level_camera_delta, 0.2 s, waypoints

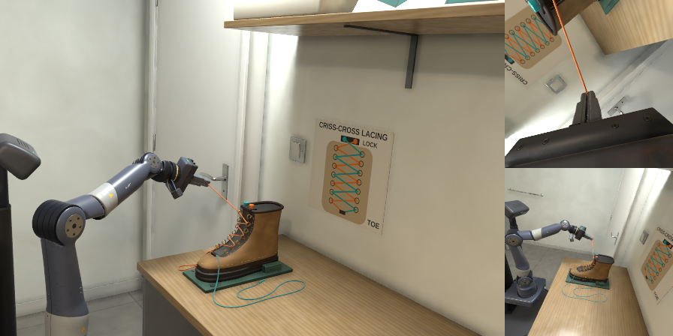R -131 388 1529, 73 32 60, -45 89 8, 1. Base. Camera 642, 1 21 98, 100 -6 0

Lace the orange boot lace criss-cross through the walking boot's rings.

R484492516502499502499 B500500500
